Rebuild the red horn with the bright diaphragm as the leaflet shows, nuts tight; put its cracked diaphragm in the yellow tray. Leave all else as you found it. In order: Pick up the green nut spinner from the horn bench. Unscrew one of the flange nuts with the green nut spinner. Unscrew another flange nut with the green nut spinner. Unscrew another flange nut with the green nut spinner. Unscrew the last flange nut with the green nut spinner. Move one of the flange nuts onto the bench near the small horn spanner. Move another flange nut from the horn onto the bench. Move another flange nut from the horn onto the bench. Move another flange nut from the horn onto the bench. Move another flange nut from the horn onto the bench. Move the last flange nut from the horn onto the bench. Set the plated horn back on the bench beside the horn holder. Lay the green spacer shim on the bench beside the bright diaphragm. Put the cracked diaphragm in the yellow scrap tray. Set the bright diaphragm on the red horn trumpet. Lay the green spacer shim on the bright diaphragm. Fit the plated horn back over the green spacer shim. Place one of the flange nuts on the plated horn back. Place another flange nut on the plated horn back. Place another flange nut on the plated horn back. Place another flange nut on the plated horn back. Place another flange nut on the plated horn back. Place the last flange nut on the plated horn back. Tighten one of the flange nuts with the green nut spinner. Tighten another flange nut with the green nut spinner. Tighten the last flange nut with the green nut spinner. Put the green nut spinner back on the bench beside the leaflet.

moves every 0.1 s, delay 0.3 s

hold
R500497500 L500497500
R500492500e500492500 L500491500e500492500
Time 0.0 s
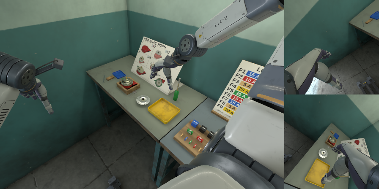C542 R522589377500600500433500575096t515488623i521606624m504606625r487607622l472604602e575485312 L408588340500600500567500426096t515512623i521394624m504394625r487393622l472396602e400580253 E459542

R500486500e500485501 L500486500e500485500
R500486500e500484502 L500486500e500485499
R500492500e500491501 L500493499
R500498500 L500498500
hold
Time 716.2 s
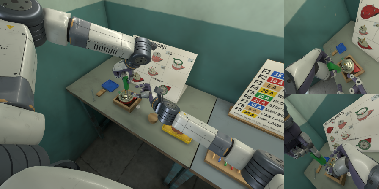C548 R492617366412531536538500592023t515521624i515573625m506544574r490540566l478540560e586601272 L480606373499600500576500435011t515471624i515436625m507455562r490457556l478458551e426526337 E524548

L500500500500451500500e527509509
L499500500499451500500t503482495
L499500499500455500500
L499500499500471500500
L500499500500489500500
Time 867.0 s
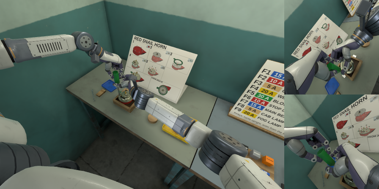C548 R467617383411531534535500593023t515520624i515573625m506543574r490540566l479540559e557596284 L467607383500600500408500460012t516472624i516436625m507455562r490457556l478458551e389543316 E524548

L499500500500553500500
L499500500500555500500
L498500500500556500500e548503529
L498500500500555500500
L498500501500556501500e550500522
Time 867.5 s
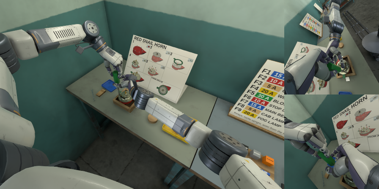C548 R467617383411531534536500593023t515520624i515573625m506543574r490540566l479540559e557595284 L466606383500600500409500542012t516472624i516436625m507455562r490457556l478458551e402544328 E524548

L499500501500555501500
L499500501500556502500e541494512
R501500500 L498500502500556502500
L498499502500546502500
L499499501500526501500
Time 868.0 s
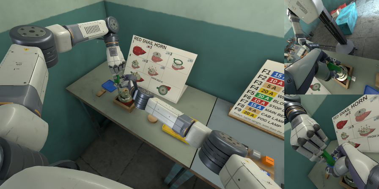C548 R467617383411531534536500593023t515520624i515573625m506543574r490540566l479540559e557595284 L465607383502600500484500599012t516472624i516436625m507455562r490457556l478458551e425545339 E524548

R499500500
L498500501
hold
Rt500505500i500495500 Lt501490497i501510497
Lt500496499i500504499
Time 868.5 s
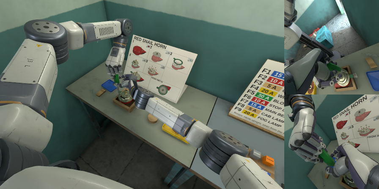C548 R467617383411531534535500593023t515520624i515573625m506543574r490540566l479540559e557595285 L465606384501600499536500593012t516472624i516436625m507455562r490457556l478458551e434543342 E524548

Rt500505500i500495500 Lt500501500i500499500
Rt500504500i500495500 Lt500503500i500497500
Rt500504500i500495500 Lt500505500i500495500
Rt500504500i500495500 Lt500508500i500491500m500501505r500501502l500501501
Rt501500500i500499500 Lt500505500i500493500m500501506r500502506l501502505
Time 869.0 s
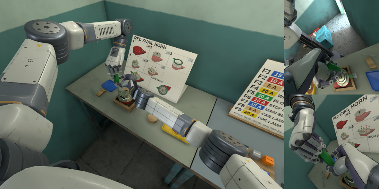C548 R467617383411531534535500593015t515525624i515568625m506543574r490540566l479540559e557595285 L465606384500600499535500594014t515474624i515435626m507455562r490457556l478458551e434543342 E524548

Rt501505499i501494499m500500499 Lm500500506r500502504l501502504
Rt501510497i502490497m500500497r500500497l500500498 Lm499500506r500503504l501501506
Rt501513496i502487496 Lm499501505r500502504
Rm500500497r500500497l501500497 Lm500501504l500500504
Rt501513497i501487496m500500497r500500497 Lm500500502
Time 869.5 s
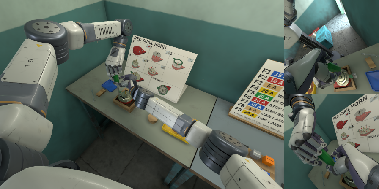C548 R467617383411531534535500593012t515527625i515566626m506543574r490540566l479540559e557595285 L465606384500600500535500594024t515480624i515426625m507456568r490459560l478460554e434543342 E524548

Rm500500497l501501498 L500500500500499500500r500500502
Rm500500497r500500497l500500498 L501500500500491500500m500500501r500499501
L501500500500481500500r500499501
Rm500500497r500501497l500500498 L501500500500466500500r500499501e489502497
L500501500501453500500
